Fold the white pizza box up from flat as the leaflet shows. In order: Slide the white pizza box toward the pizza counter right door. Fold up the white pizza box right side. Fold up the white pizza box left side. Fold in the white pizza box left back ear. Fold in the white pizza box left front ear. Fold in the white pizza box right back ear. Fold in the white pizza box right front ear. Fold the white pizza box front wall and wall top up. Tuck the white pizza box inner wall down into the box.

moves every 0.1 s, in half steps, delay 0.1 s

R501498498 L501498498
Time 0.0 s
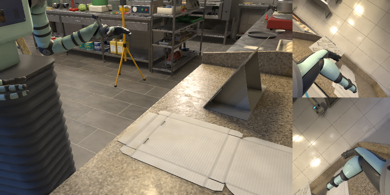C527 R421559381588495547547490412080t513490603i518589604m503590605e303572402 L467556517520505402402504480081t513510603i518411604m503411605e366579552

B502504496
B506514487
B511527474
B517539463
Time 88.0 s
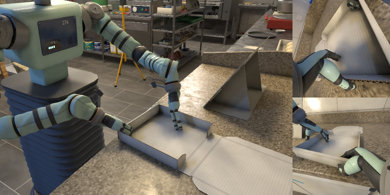C527 R480626429542570558576509435004t513540600i518555604m504558603e374600393 L529626445527595514503484599081t514506603i518408603m501408605e492584528

Rm500492498 Li501498498m504501501
R503498501 Li502498498
Li502499498m505502501
Li501499499
Lt500499500m505503501
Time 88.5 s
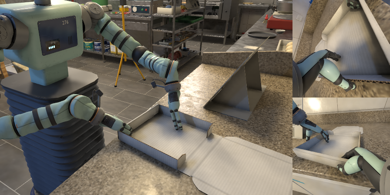C527 R480626429542569559576509436003t512540601i515555604m503557603e374599393 L529626445527595514503484599081t514506603i518407602m502408605e492584528

Li501501501m505504502
Li501502501
Li501503502m505504502
Lm505505501
Li501504501
Li501504501m505505501
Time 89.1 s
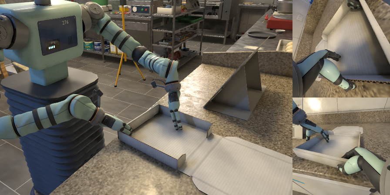C527 R480626429542569559576509436003t512540601i515555604m503557603e374599393 L529626445527595514503484599081t514505603i518408603m503408605e492584528

Li501505502m505505502
Rt505526484i502477490m500492497 Lm505505501
Li500506502m505506501
Lt499500500i500506502
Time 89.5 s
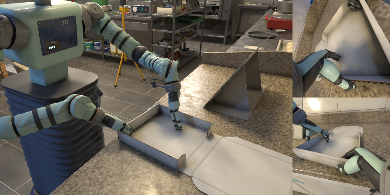C527 R480626429542569559576509436003t511539601i513555604m503557603e374599393 L529626445527595514503485599081t514506603i518409603m504409605e492584528

hold
Li500507503
Lm503505502
hold
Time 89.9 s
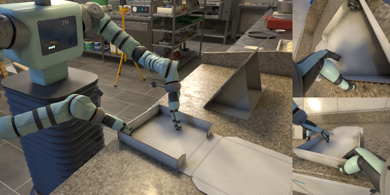C527 R480626429542569559576509436003t511539601i513555604m503557603e374599393 L529626445527595514503485599081t513506603i518411604m504410605e492584528

Lt501499501i501506502
hold
Li501504501
Ri503476490m501492496 Li501503501m502504501
Rt505525485 Lt501498500
Li501501500
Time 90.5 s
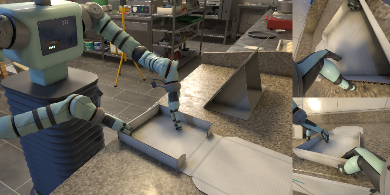C527 R480626429542569559576509436003t512539602i519554604m503556603e374599393 L529626445527595514503485599081t513507603i517414605m504411605e492584528

Ri498480491m500492496 Lt501499499
Lt501500500i502500500
Lt501500500i502499500m502504501
hold
Li502498499m501504501
Lm501503501
hold
Li503497499
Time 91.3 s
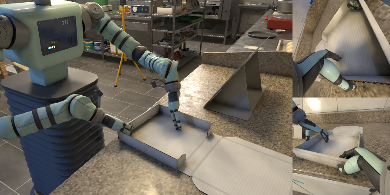C527 R480626429542570559576509435003t513539602i521554604m503556602e374599393 L529626445527595514503484599081t513506603i517413605m504411605e492584528

Lm500503501
hold
Li503496499
Lm500503501
Rt504525485m500491495 Li504496498
Lt500503501
Lt499504500
Lt499503500m499502501
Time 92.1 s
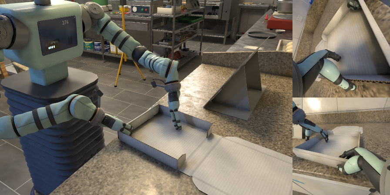C527 R480626429542570559576509435003t513539602i521554604m503556602e374599393 L529626445527595514503484599081t513511603i517411603m504411606e492584528

Lt500501500
Li504497500
hold
Li505498500
Lt500498501
Lt501497501m499501501
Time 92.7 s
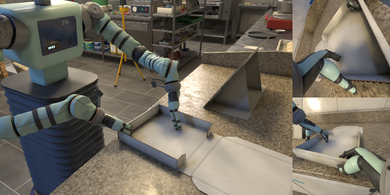C527 R480626429542570559576509435003t513539602i521554604m503556602e374599392 L529626445527595514504484599081t512513602i519409604m504411605e492584528

Rt505525485i496479490 Lt501496501i503500500
Li503501500
Lt501494502
Rt505520489i500481492m501492496 Lt501493503i502502501
Rt505515493i501484494m501494497 Li502503501
Rt504512495i501487495m501495497 L503512505t502493502i502504501m499501500
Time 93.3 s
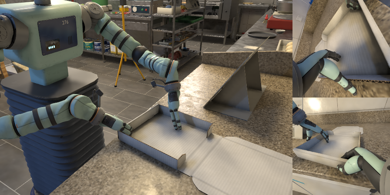C527 R480626429542569559576509436003t512539602i517554604m503556602e374599392 L529626445527595514504484599081t512513602i519408603m503411605e492584528

Rt503511496i500489496m501496498 L504500507t502493502
Rt503510496i499490497m501498499 L505484509i501505502
Ri499492497m500499500 L504458507i501506502
Rt502512496i499491497m500498500 L493434508501498502500t500502500i499502501m501499500
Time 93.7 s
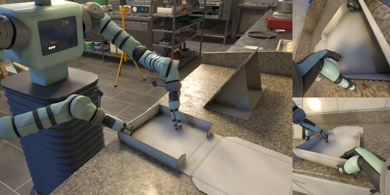C527 R480626429541569559576509436005t513537603i518554604m504556601e374599392 L530624446527595516504482598081t514506604i520411604m503411605e493582528

Rt502511496 L466428521495494503500t499504499i498499500
Rt502510496 L443442530488490507500t499504499
L432472534481484511500
L429500533476480514500
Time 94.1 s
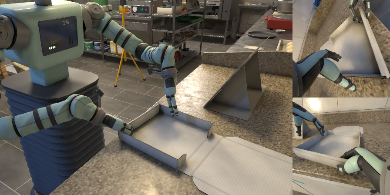C527 R480626429541569559576509436005t513538603i518555604m504557602e374599392 L521611450523597511498489599081t513510603i518411604m504410605e493584538

L428512531471480514500
L428514531471480514500e439558560
L426516532472478516500
L430514530474480515500
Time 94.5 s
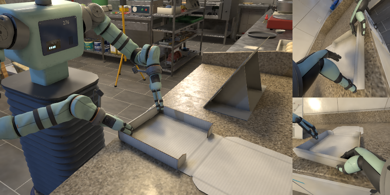C527 R480626429541569559576509436005t513538603i518555604m504557602e374599393 L506614457512599493483509598081t513510603i518411604m504410605e481596552

L443510525478484510500
L461508517485488506500
L480504509493494504500
hold
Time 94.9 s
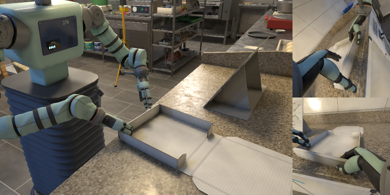C527 R480626429541570559576509436005t513538603i518555604m504557602e374599393 L495616461507598480471521593081t513510603i518411604m504410605e471602559

Ri500491497
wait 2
Rt501509496
L497498502
hold
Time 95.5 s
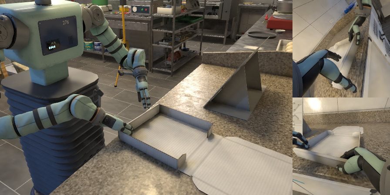C527 R480626429541570559576509436005t513538603i518555604m504557602e374599393 L495616461507598480471521593081t513510603i518411604m504410605e471602559

L497496502
hold
hold
hold
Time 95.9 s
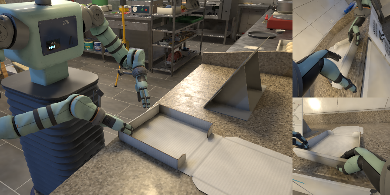C527 R480626429541570559576509436005t513538603i518555604m504556602e374599393 L494616461507598480471521593081t513510603i518411604m504410605e471602559

Lt508496501i500496499m500499500
Lt533475500i501490495m500491498
Lt549450488i503477486m500481496
Lt540430470i504471479m500472489
Lt505426460i503480484m500472483
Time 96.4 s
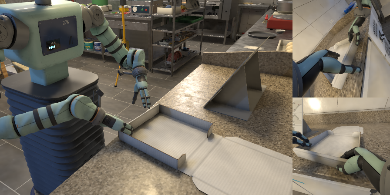C527 R480626429541570559576509436005t513538603i518555604m504556602e374599393 L494616461507598480471521593062t563466593i520392594m503391601e471602559

Lt485448469i502490490
Lt481473484m500491491
Li501495494m500496496
Lt495496498
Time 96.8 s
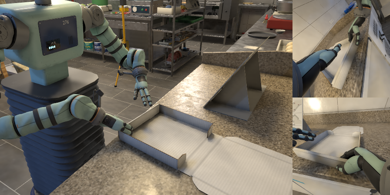C527 R480626429541570559576509436005t513538603i518555604m504556602e374599393 L494616461507598480471521593024t549415563i522383586m503372587e471602559

L501514502i500496495
L502534503500502500500t498499501
L503546505t499500500
L505548504500502500500t501500500
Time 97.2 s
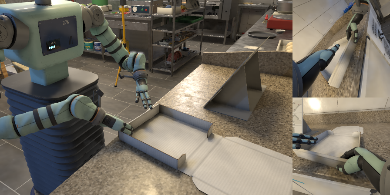C527 R480626429541570559576509436005t513538603i518555604m504556602e374599393 L495623462506598480472520594024t547413563i522382584m503371586e469603561

L501540502
L499528503t499500500
L500520500t499500500
L502520499i501499499
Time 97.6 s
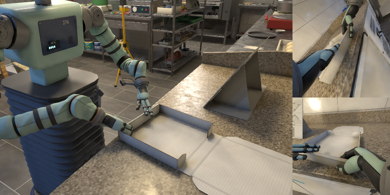C527 R480626429541570559576509436005t513538603i518555604m504557602e374599393 L496629462506598479472521594026t548414562i521379581m503371586e466604561

L502522499
L502524499503502501500t498499500i502503503
L502524499i502504504
L502524499t500499500
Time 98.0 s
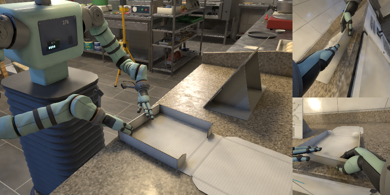C527 R480626429541570559576509436005t513538603i518555604m504557602e374599393 L496633461506597478473523593027t546413562i521374574m503371585e466604561

L502526499t502500500i503505506
L500526500t501500500i503506508
L501524502t501500500i503507510
L499524503i502508510
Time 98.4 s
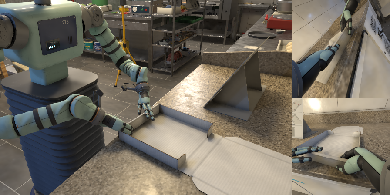C527 R480626429541570559576509436005t513538603i518555605m504557602e375599393 L497634460506597476473525593029t547413562i523374573m504369582e466604561

Lt501501500i502509512
Lt499500500i502510513m500503504
L499522503
Li502511514m500504505
L499526503i502512514m500504505
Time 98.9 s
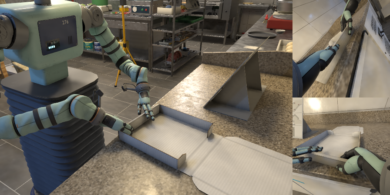C527 R480626429541570559576509436005t513538602i518555605m504557602e375599393 L497634460506597475473525593029t547413562i523374574m504369583e465604561

L499528503i502512515m500505506
L499530503i502513515m500505506
Li502513515
hold
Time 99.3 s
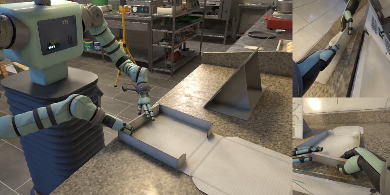C527 R480626429541570559576509436005t513539602i518555605m504557603e375599393 L497634460506596474473526593027t547413562i523376575m504371585e465605561

Li502514516
Rt501506498i499492498m500497499 Li502515516m499504505
Rt500502499i500497499m500499499 Li502515517
R502496499t500499500i500501500m500501500 L498530505
R503496498t500499500m500501500 Li502515516m500503504
R505496497t500498500i500501500m500502500 Li502517518
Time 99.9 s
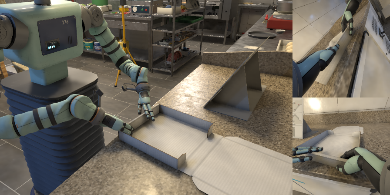C527 R480626429541570559576509436008t513537603i518557605m503559603e375599392 L497633460506596474473527592027t547413562i523375576m503372587e466604561

R507494496t500498500i500502500m500502500 Li502518518
R507494496t500494500i500505500m500505501 L498532505i501519518m500503503
R505488497t501479501i500511501m500512502 L498520505i501519518e499504489
R503480498t501473500i500511500m500513502 L499504507i502518517m500503503
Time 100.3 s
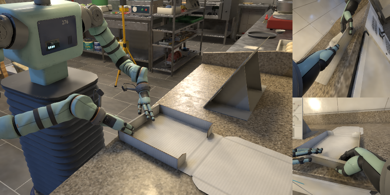C527 R481624428541569559576509436023t512528604i518563605m503565604e376599392 L497633460506597475472526593024t547413562i522380582m504373588e465605561

R503460501t500481500i500507500m500508501 L498486505i502518516m500502502
R501440502t500495500i500499500m500500501 L497470506i501515513
R493432499t500497500i500503500m500503500 L499456514i500509507m500497496
R484434495t500496500m500504500e505474472 L499444523i500499499m500496495
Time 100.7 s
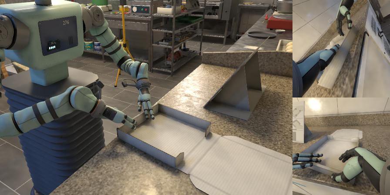C527 R481614428541570559576509436046t513511604i518568605m503572605e377596389 L497627461506598479473521594014t547413562i524396596m504377592e468603561

R473444488t500496500m500503500 L502444531i499487489
R464454481m500499500 L507450537i499485486
R457458476m500497500 L511458544i499488489m500496496
R455464477 L514468549i499495494
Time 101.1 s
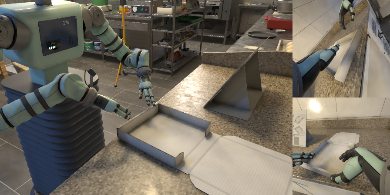C527 R474603424542570559576509436053t513507604i518572605m503573605e372590382 L499616469506598480473521594022t547413562i523382584m504375590e472598568

R460470481 L516474553i500498498m500497496
R471476484 L517476555m500497497
R483488491 L514480545e496478537
L511486535m500497496e494486526
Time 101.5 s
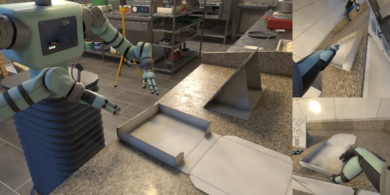C527 R467598421541570559576509436052t513507604i518572605m503572605e366585378 L503611480506598480473521594024t546413562i523379582m504372587e473592578

R498498501 L505490520m500498498e499490514
Li500500499m500498498e500496504
hold
Lm500498498
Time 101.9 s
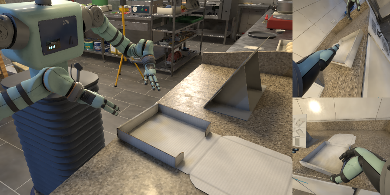C527 R467598421541570559576509436052t513507604i518572605m503572605e366585379 L504610482506598480473521594025t546413562i523380581m504371586e473591580

hold
hold
Li500500501m500501500
R496498500 Lm500501501
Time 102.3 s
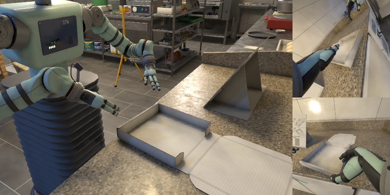C527 R467598421541570559576509436052t513507604i518572605m503572605e366585379 L504610482506598480473521594026t546413562i523379581m504370584e473591580

Lm500501501
hold
Li500500499
hold
Li500500499
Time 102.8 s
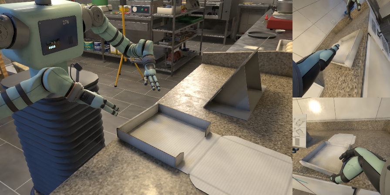C527 R467598421541570559576509436052t513507604i518572605m503572605e366584379 L503610482506598480473521594025t546413562i523380582m504371585e473591580

hold
hold
hold
hold
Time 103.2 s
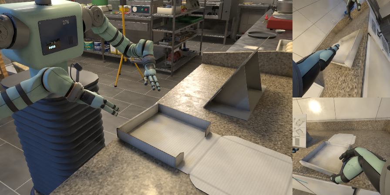C527 R467598421541570559576509436052t513507604i518572605m503572605e366584379 L504610482506598480473521594025t546413562i523380581m504371585e473591580

hold
hold
hold
hold
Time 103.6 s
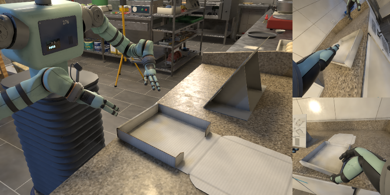C527 R467598421541570559576509436052t513507604i518572605m503572605e366585379 L504610482506598480473521594025t546413562i523380581m504371585e473591580

done
